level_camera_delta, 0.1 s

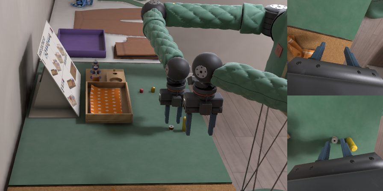R 160 851 1598, 0 100 0, 99 0 11, 32. L 211 710 1270, 0 100 0, 99 0 11, 59. Camera 891, 3 43 90, 100 -6 0

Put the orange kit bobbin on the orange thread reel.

R500502498 L500500500
